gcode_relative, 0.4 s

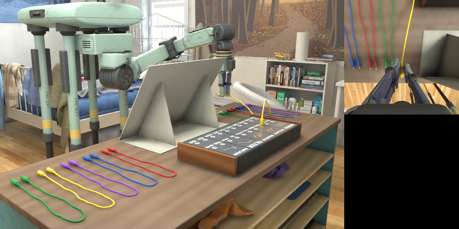R 580 279 110, 3 1 -100, 0 -100 -1, 11. Base. Camera 1338 -927 368, -64 73 -24, 76 65 0

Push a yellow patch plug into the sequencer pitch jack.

G91 G1 X73.4 Y21.9 Z34.9 A0.5 B-2.9 C31.2 S9.8
